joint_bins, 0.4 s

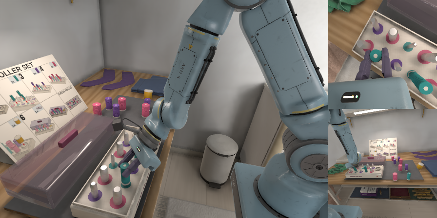R joints 12 31 10 136 117 37 1, 516 62 124, 54 46 -71, 65 -76 0, 24. Torso joints 526. Base. Camera 364 413 523, 13 -86 -50, -98 -19 7

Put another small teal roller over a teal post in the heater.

126 133 125 128 132 132 120 0 128 128 128 128
